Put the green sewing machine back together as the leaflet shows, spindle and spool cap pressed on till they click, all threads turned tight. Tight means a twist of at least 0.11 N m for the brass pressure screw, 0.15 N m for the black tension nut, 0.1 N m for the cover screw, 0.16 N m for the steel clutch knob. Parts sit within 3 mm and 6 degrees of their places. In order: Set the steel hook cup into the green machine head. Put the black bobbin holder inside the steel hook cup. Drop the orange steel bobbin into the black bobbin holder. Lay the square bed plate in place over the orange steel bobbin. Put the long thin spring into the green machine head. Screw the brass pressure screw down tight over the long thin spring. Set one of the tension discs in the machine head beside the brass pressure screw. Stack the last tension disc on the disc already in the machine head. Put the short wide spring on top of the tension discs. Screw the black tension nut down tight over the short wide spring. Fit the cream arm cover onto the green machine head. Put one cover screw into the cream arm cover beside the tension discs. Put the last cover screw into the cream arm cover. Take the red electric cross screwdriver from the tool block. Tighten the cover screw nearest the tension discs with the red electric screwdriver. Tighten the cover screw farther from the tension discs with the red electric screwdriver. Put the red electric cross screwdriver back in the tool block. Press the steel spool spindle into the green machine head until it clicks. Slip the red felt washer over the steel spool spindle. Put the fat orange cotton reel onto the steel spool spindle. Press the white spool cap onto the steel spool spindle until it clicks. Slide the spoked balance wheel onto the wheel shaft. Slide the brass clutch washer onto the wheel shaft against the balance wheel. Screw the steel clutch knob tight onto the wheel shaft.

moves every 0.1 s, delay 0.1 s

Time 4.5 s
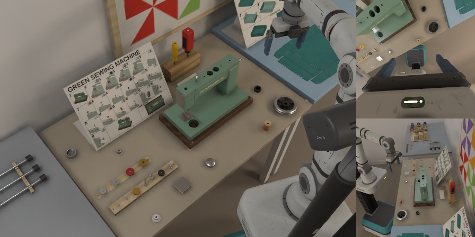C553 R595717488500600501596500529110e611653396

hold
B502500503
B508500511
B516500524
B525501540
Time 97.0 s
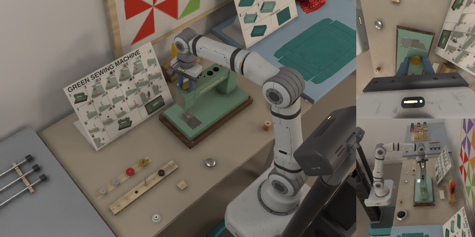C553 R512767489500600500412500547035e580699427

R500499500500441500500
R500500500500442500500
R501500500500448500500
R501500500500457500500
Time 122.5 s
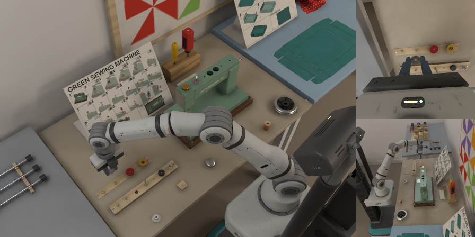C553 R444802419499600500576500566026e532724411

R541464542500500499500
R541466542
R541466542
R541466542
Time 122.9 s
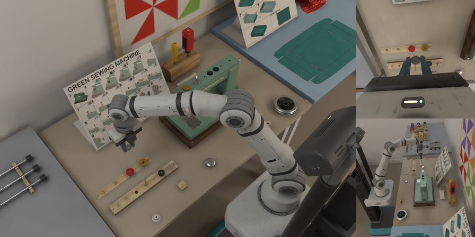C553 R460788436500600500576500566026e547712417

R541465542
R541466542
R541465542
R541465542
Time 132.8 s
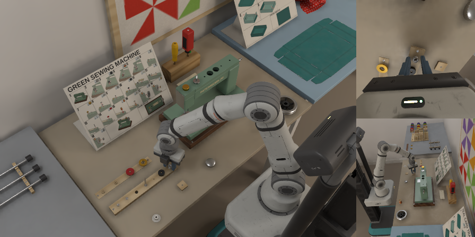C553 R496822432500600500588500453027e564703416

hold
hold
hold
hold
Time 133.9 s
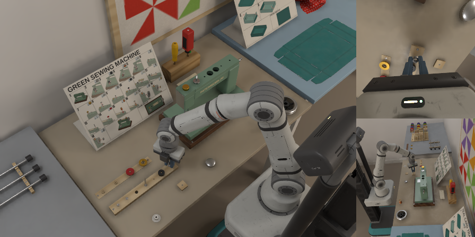C553 R496817433500600500589500454014e566702415

R507459517500485500500
R511453526500482500500
R515451533500480500500
R517452537500479500500
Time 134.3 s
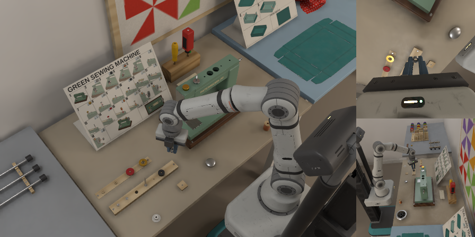C553 R499800440499600500597500475014e576698415

R518454539500480499500
R518455540500480499500
R518456541501480499500
R518456542501480500500
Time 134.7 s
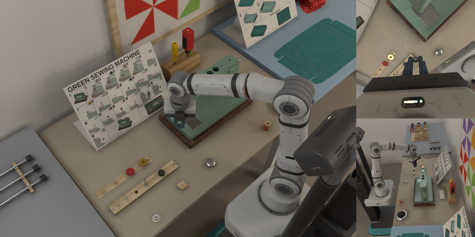C553 R507781456500600499600500503014e585696415

R518457543500479500500
R517459544500479500500
R517461546500478499500
R517465548500478499500
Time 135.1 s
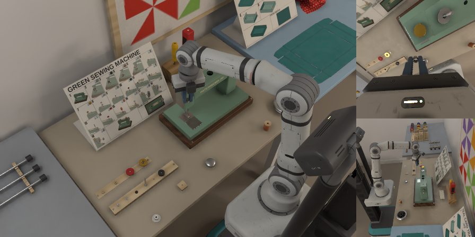C553 R514763474499600499595501532014e588696418

R517472549500478500500
R516481548501479500500
R513491537501483500500
R508500525501489500500
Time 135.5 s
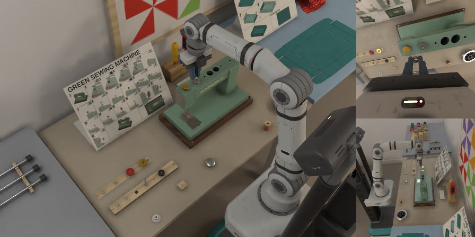C553 R521753493500600500581500559014e585698425

R504504513500494500500
R502503507500497500500
hold
hold
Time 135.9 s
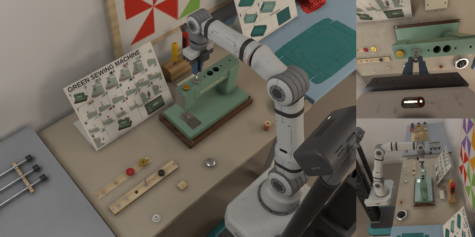C553 R523754498500600500576501565014e584699429

R500500500
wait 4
R500501500
R501503500
R501504500
R501505500
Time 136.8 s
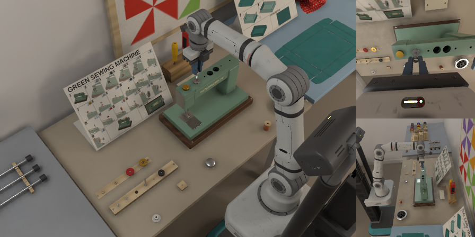C553 R523755498500600500576500565014e584699429

R500506500
R500506500
R500505500
R500504500
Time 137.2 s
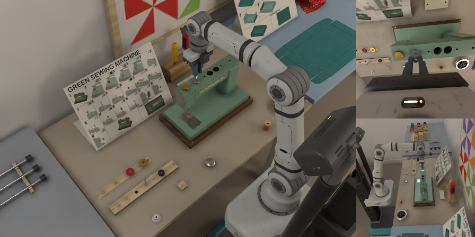C553 R523757498500600500576500565014e584699429

R500504500
R500505500
R500506500
R500506500
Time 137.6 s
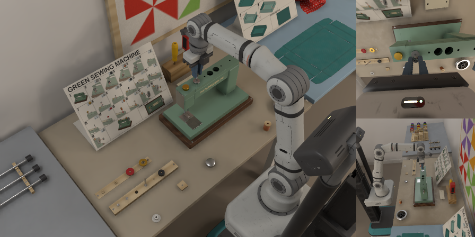C553 R523759498500600500576500565014e584699429

R500506500
R500506499
R500506499
R500506500
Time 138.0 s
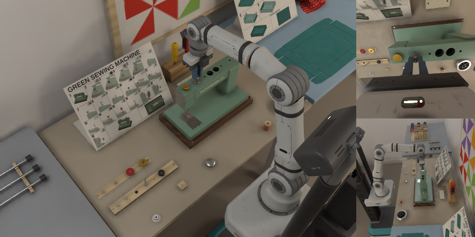C553 R523761498500600500576500565014e584699429

R500506500
R500505500
R500504500
R500503500
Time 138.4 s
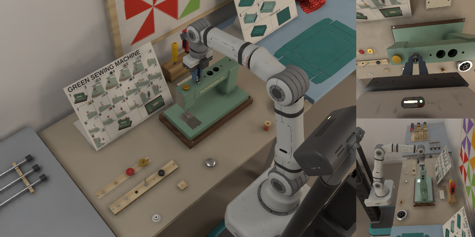C553 R523764498500600500576500565014e584699429

hold
R500501500
hold
hold
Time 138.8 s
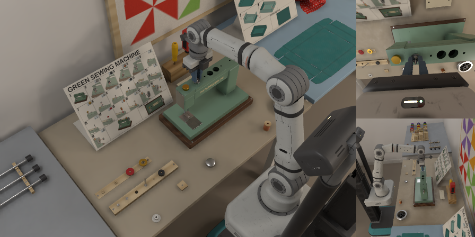C553 R523765498500600500576500565014e584699429

R500500500500499500510
hold
hold
hold
hold
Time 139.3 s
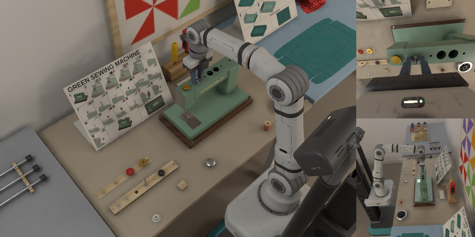C553 R523765498500600500575500566024e584699429

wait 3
R501488500500500500515
R500476500500501500500
R500472498500502500500
R498478496500503499500
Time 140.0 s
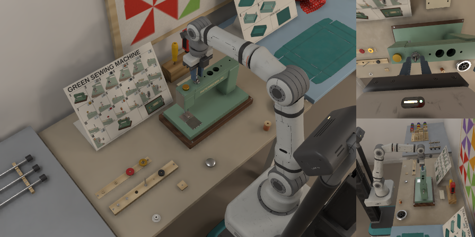C553 R523760498500600500576500565027e584699429

R496485489500505499500
R492491481500508500500
R487502467500511500500
R482512457500514500500
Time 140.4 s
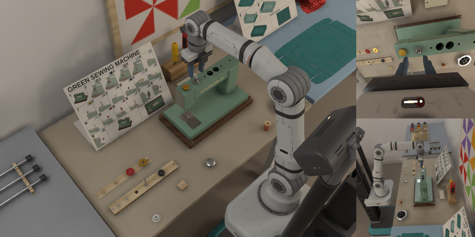C553 R521753494500600500580500560039e584698427

R478525451500516500500
R477533453500517500500
R477541456500516500500
R477545459500515500500
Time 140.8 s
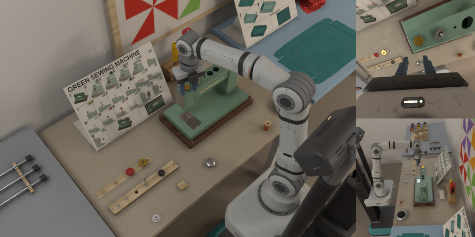C553 R513762476500600500591500541039e586697420

R477548461500515501500
R477550462500515501500
R477551463500515501500
R477550463499514500500
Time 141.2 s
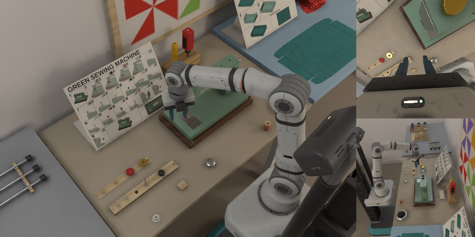C553 R503781460500600500598500521039e582697418

R477549462499514500500
R478547463500513500500
R481540468500512501500
R485531475500509501500
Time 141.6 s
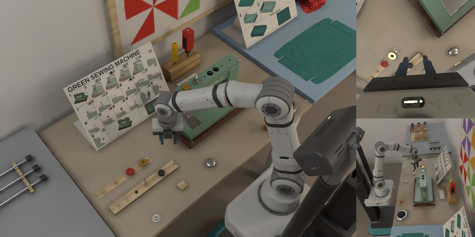C553 R494801444501600500600499501039e571700417

R491519484500506501500
R495511491
R498505497
R499502499499501500500
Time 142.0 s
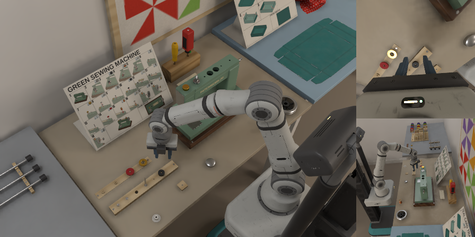C553 R490811437500600500600500492039e565702416

hold
R500499500500500500500
hold
hold
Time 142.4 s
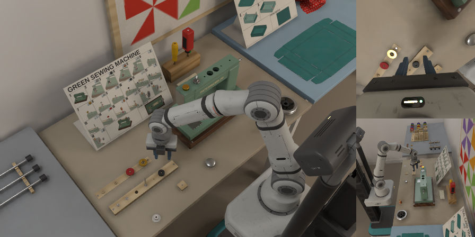C553 R489811437500600500600500491039e565703416

hold
R499503495
R499508489
R498514481
R497517477
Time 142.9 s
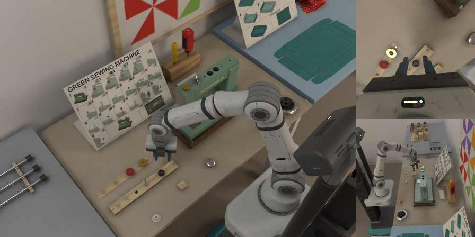C553 R489813435500600500600500491039e564703416

R497520478
R498520484
R499515491
R500509497
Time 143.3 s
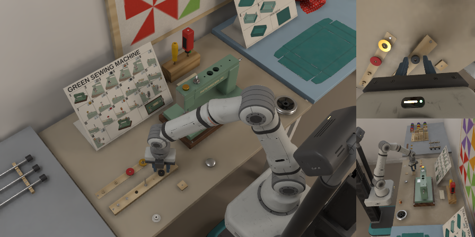C553 R488820426500600500600500492039e560705414

hold
hold
hold
hold
hold
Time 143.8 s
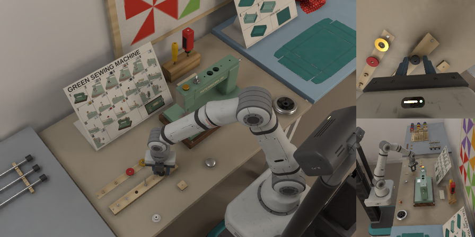C553 R488823426500600500600500492039e558705414

hold
hold
R500500500500500500461
hold
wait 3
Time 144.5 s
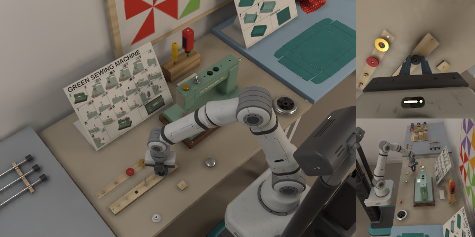C553 R488823426500600500600500492026e558705414

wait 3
R500490500
R500480500
R501471503500497500500
R503467507500494500500
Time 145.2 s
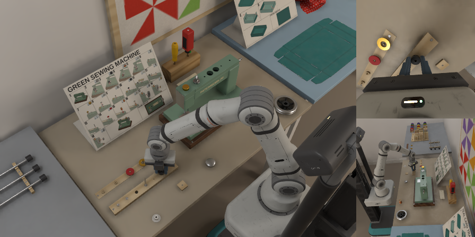C553 R488819426500600500600500492025e561704413

R507459517500491500500
R512453525500489500500
R515451531500488500500
R517453535500487499500
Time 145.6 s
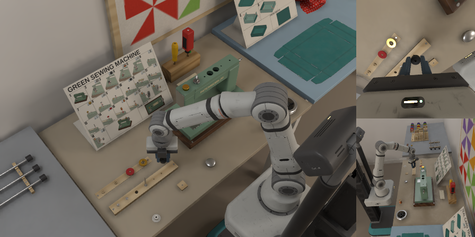C553 R491803432500600500600500503025e570700414

R518455538500487499500
R519457540500488500500
R519458541500488500500
R520459543500487500500
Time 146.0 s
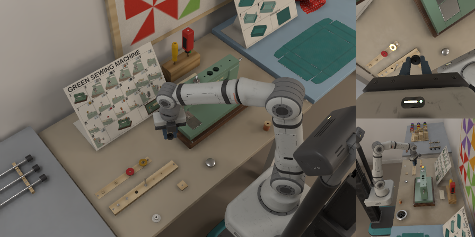C553 R498784447500600499598500521025e580697415

R520462544500487499500
R521464545501487499500
R522465546501487500500
R523466547500487500500
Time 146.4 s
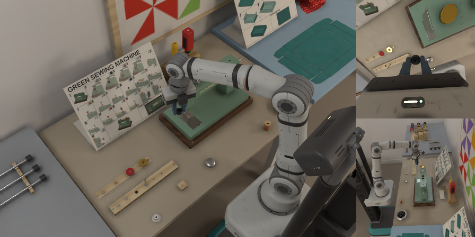C553 R506768464500600499592500538025e585697417

R523469549500487500500
R523473549501487499500
R522481548501488499500
R520489543500489500500
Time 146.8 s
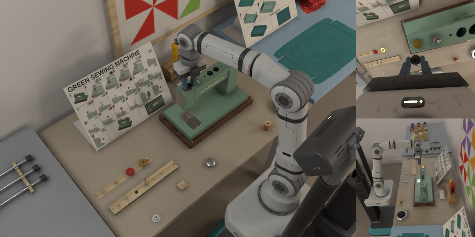C553 R516756484500600499584501555025e585697422

R514498532500492500500
R509504520501495500500
R504505510501497500500
R502504505
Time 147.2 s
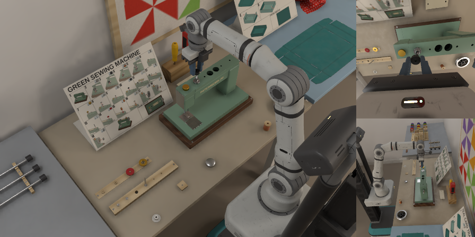C553 R522753497500600500577500564025e584699428

hold
hold
hold
R500500500
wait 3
R500501499
R500503499
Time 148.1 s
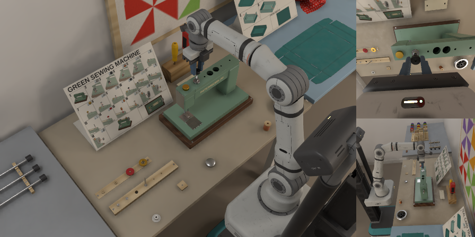C553 R522755499500600500576500565025e584699429

R500504499
R500505500
R500506500
R500506500
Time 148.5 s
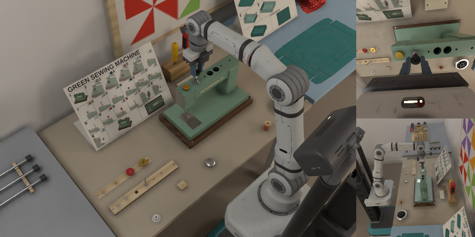C553 R522756498500600500576500565025e584699429

R500505500
R500504500
R500505500
R500505500
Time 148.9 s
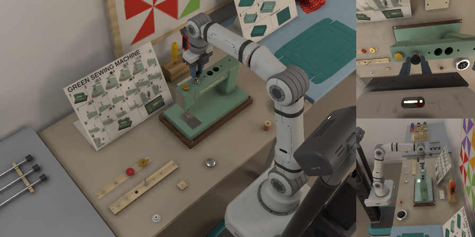C553 R522758498500600500576500565025e584699429

R500505500
hold
R500502500
R500502500
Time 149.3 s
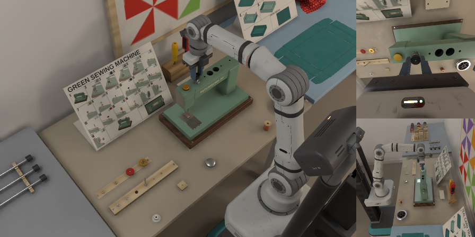C553 R522760498500600500576500565025e584699429

hold
R500501500
hold
hold
R500501500500512500500
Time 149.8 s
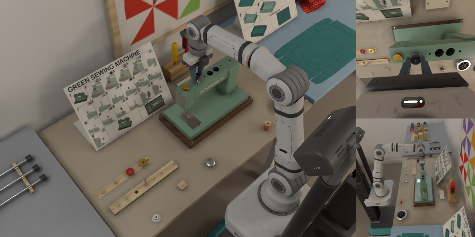C553 R523761498500600500576500565025e584699429

R500501500500526500500
R500501500500541500500
R500501500500551500500
R500501500500557499500
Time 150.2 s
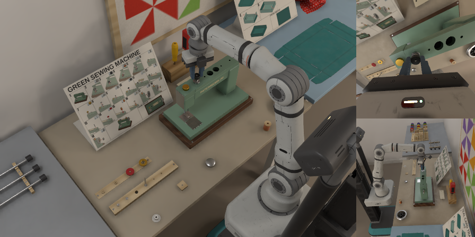C553 R523761498500600500595500530025e584699429

R500501500500558499500
R500501500500558499500
R499501500501558499500
R499501500501558499500
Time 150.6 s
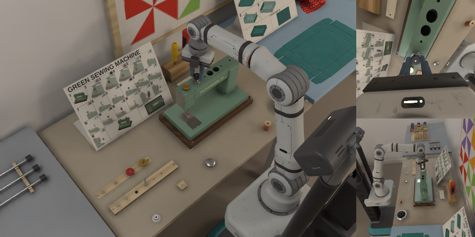C553 R523761498500600500587500452025e584699429

R499501500500558499500
R499501500500558500500
R499501500500558500500
R499501500500557500500
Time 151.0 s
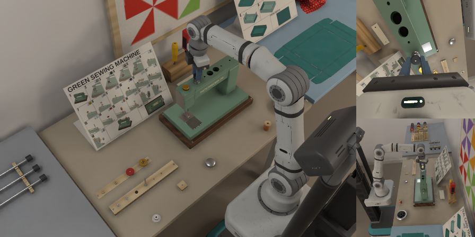C553 R523761498500600500525500403025e584699429

R499502501501556500500
R499501501501551499500
R499501501500542499500
R499501501500525500500
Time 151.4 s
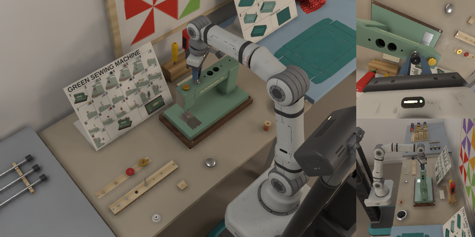C553 R523761498500600500453500412025e584699429

R499501501501510500500
hold
hold
R500500500500500500500
hold
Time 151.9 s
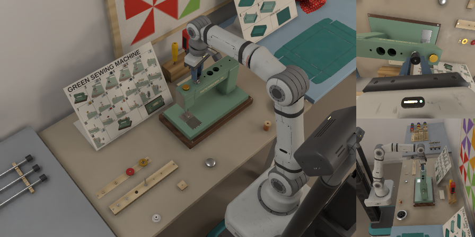C553 R523761498500600500440500420025e584699429

hold
hold
R499501501500500500510
R499501501500498500500
R499501501500489500500
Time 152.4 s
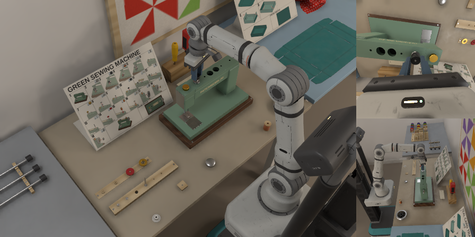C553 R523761498500600500439500420025e584699429

R499501501500476500500
R500500500500460500500
R500500500500449501500
R500500500500443501500
